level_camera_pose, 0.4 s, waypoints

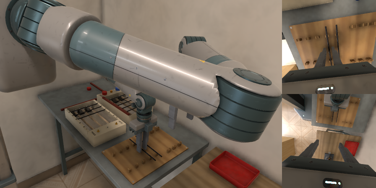R 166 425 648, 0 100 0, 76 0 65, 88. L 40 698 810, 0 100 0, 76 0 65, 24. Base. Camera 725, 2 45 89, 100 -5 0
R541606412500600500576500565088 L510675453500600500576500565024 B500500500

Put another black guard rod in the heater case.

L510675453500600500576500566000
